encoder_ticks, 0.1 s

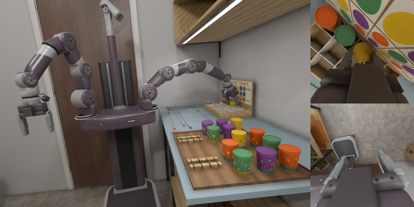R joints 35 -7 22 123 0 43 -36, 274 -340 130, 0 0 -100, 0 -100 0, 94. L joints 94 50 17 49 -16 39 33, -24 823 73, -21 43 -88, 90 44 0, 54. Torso joints 603. Base. Camera 1031 80 347, -97 15 -20, 17 98 -8
2452,1968,2296,3445,2048,2532,1644,94,3118,2614,2246,2603,1860,2487,2424,54,603,0,0,2048

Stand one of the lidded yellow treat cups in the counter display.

2451,1967,2295,3445,2048,2532,1645,94,3118,2620,2245,2599,1860,2487,2424,60,603,0,0,2048
